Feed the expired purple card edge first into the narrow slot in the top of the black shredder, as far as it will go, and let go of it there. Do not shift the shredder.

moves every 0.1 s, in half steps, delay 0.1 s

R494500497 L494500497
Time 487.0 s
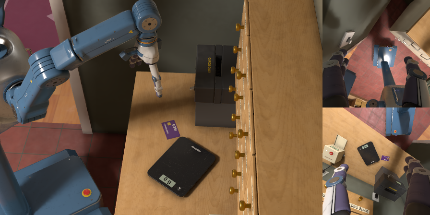C550 R484780515495600497449500586126t500425646i512574647m488574647e410754498 L423806678500600500550500413126t500575645i512426647m488426647e349750635

R493496497 L496496497
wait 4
R494500497
L494498497
hold
Rt500501500i500499500m500499500
R496510501500504502500t500512500i500488500m500488500
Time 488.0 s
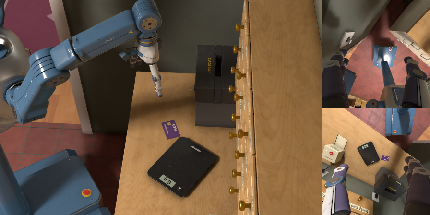C550 R484780515495600497449500586126t500425646i512574647m488574647e410754498 L423806678499600500550500413126t500575645i512426647m488426647e349750635

R499522508500510502500
R501540515500518500500t500511499i500489499m500489499
R504554521498526500500t500507499i500490499m500490499
R507572530498536498500t500506500i500489500m500489500
R509584538499542496500t500506500i500488500m500488500
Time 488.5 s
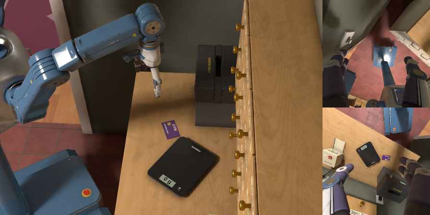C550 R486787518494600496460501592103t500439645i512559647m488559647e410754497 L423805678500600500550500413126t500575645i512426647m488426647e349750635

R509586540501546494500t500506500i500488499m500488499
R508588542501548494500t500507500i500488495m500488495
R508592544501550496500t500508500i500488490m500488490
R510592545501550496500t500509500i500494493m500494493
R510590543501552496500t500509496i500496493m500496493
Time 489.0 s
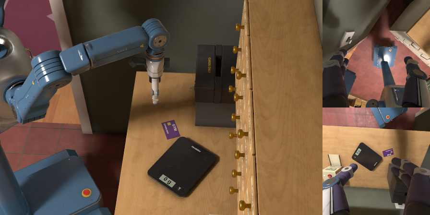C550 R489812530496600497502503600075t500448646i512540642m488540642e412755497 L423805678500600500550500413126t500575645i512426647m488426647e349750635

R510590543501552496500t500509493i500497495m500497495
R510588543501552496500t500509489
R510588543500552498500t500505493i500499498m500499498
R511592541500552498500t500504494
R511592541501552496500t500502500i500499500m500499500
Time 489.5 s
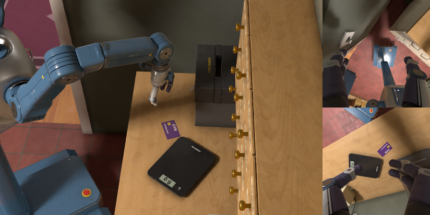C550 R493836543498600498548503588055t500462636i512534634m488534634e420758505 L423805678500600500550500413126t500575645i512426647m488426647e349750635

R511594539503552496500t500504502i500496499m500496499
R509594536503552496500t500500499i500501500m500501500
R509592530501548496500i500501500m500501500
R507596530500548498500t500499497
R506590523502542498500
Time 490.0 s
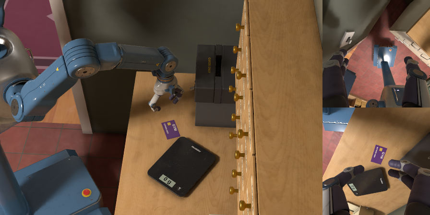C550 R497862554499600499583502556052t500465634i512534634m488534634e431764518 L423805678500600500550500413126t500575645i512426647m488426647e349750635

R503578515502536498500
R501564506500528498500
R500548502500520498500
R498534500500510498500
R496524497500504498500
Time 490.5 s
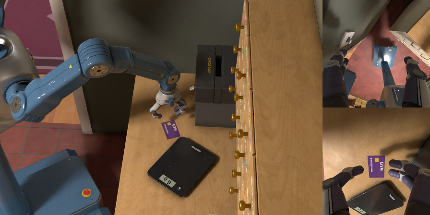C550 R499882558499600499596501529053t500465633i512534634m488534634e439772526 L423805678500600500550500413126t500575645i512426647m488426647e349750635

R495514495
hold
R497498495
hold
hold
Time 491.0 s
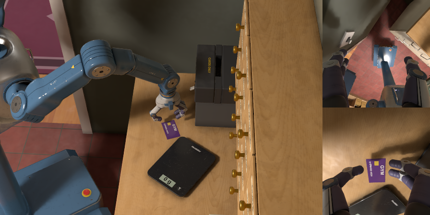C550 R499886559500600500596500528053t500465633i512534634m488534634e440774527 L423805678500600500550500413126t500575645i512426647m488426647e349750635

hold
hold
R495496493
R493496493
R495496493
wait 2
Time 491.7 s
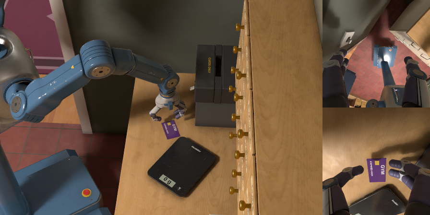C550 R499886558500600500596500528053t500465633i512534634m488534634e440774527 L423805678500600500550500413126t500575645i512426647m488426647e349750635

R497508493
R497520493
R497530493
R497532493500502498500
R497526493
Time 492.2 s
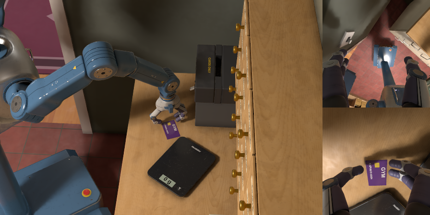C550 R499891558500600500596500528053t500465633i512534634m488534634e441776527 L423805678500600500550500413126t500575645i512426647m488426647e349750635

R497520493
R497512495
R495510495
Rt500500501
R497510495i500500501m500500501
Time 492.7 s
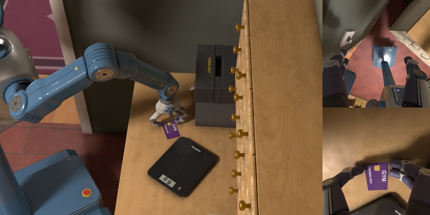C550 R499894558501600500596499527053t500465632i512535633m488535633e443778528 L423805678500600500550500413126t500575645i512426647m488426647e349750635

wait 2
Rt500505498i500495498m500495498
Ri500495497m500495497
hold
Ri500496499m500496499
Rt500499502i500499500m500499500
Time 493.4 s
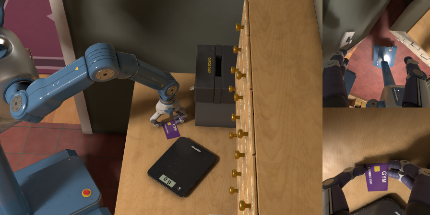C550 R499895558501600500596499527046t500468630i512531631m488531631e443778528 L423806678500600500550500413126t500575645i512426647m488426647e349750635

Rt500502501i500496499m500496499
Rt500505500i500495498m500495498
Rt500506500i500494498m500494498
Rt500506499
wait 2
R495496495
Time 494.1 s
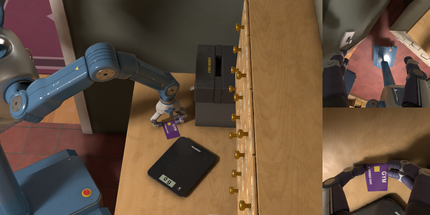C550 R499895558500600500596500527047t500467630i512531630m488531630e443779528 L423805678500600500550500413126t500575645i512426647m488426647e349750635

R495488495
R497478495
R497468495
R495458495507504493500
R494450499516510489500
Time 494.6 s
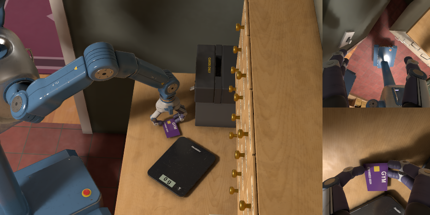C550 R499891558500600500596500527046t500467631i512530630m488530630e442776527 L423805678499600500550500413126t500575645i512426647m488426647e349750635

R494440509527512487500
R496432522531512486500
R499422536536512484500
R501416549538516483500
R506416552537522478500
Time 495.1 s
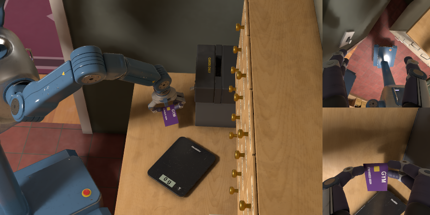C550 R499875565514596524597482516046t500467631i512530630m488530630e433767514 L423805678499600500550500413126t500575645i512426647m488426647e349750635

R511420551533526474500
R515420550532534470500
R518418542533540468500t500507497i500495499m500495499
R522414533535544466500
R523416529529546465500
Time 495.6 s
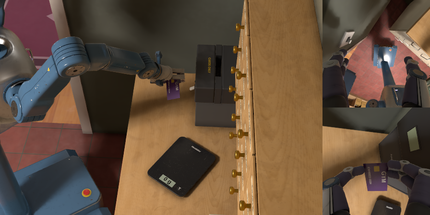C550 R504852581546577544589458480046t500467631i512530630m488530630e422757514 L423805678499600500550500413126t500575645i512426647m488426647e349750635

R526414515527550466500
R530406502530550469500
R536400501533550468500
R542402496532550470500
R550410495534548472500
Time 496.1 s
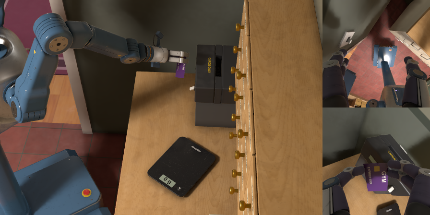C550 R514829586583547532555448435046t500467630i512531631m488531631e408750532 L423805678499600500550500413126t500575645i512426647m488426647e349750635

R560420495537548475500
R575442490541544477500
R586468486543540480500
R585494482538534483500
R573512479531526486500
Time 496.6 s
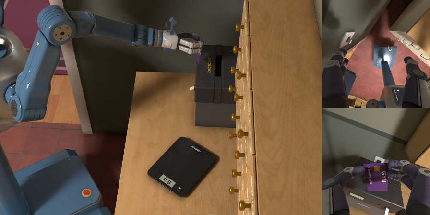C550 R533810584598520505511469405046t500467630i512531631m488531631e411754545 L423805678500600500550500413126t500575645i512426647m488426647e349750635

R551514479524520490500
R530508483520516494500
R510502490
R501500494504502499500
hold
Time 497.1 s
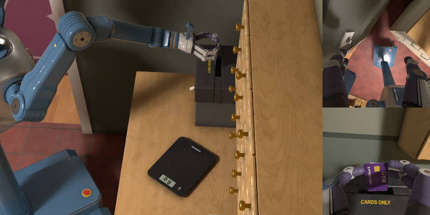C550 R546812581599513491493489401046t500467630i512531631m488531631e422763548 L423806678500600500550500413126t500575645i512426647m488426647e348750635

hold
hold
hold
hold
R494498497
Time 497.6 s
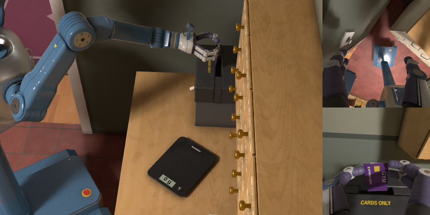C550 R546812581599514492493490401046t500467630i512531631m488531631e423763548 L423805678499600500550500413126t500575645i512426647m488426647e349750635

hold
hold
R501502496
R507504495498500498500
R511508496
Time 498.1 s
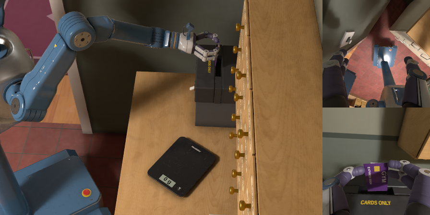C550 R546813581599514492493490401046t500467630i512531631m488531631e423763548 L423805678500600500550500413126t500575645i512426647m488426647e349750635

R511514496
R505528495
R499540496
R497550495
R499554496
